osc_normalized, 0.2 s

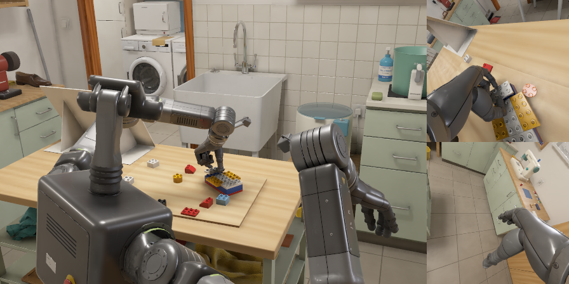R 330 -407 232, 0 0 -100, 98 -20 0, 96, tips 15 -12 123, 21 106 124, 4 106 125, -13 107 122, -28 104 102. L 582 274 45, -1 -10 -99, -9 -99 10, 16, tips 17 -25 107, 18 -67 108, 6 -45 62, -10 -43 56, -22 -41 51. Base. Camera -296 -776 687, 60 71 -36, 76 -65 -3

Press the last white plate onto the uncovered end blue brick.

[0.000, 0.000, 0.000, 0.000, 0.000, 0.000, -1.00, 0.000, 0.000, 0.000, 0.000, 0.000, 0.000, 0.000, 0.000, 0.000, 0.000, 0.000, 0.000, 0.000, 0.000, 0.000, 0.000, 0.000, 0.000, 0.000, 0.000, 0.000, 0.99, 0.000, 0.000, 0.000, 0.000, 0.000, 0.000, 0.000, 0.000, 0.000, 0.000, 0.000, 0.000, 0.000, 0.000, 0.000, 0.000, 0.000, 0.000]
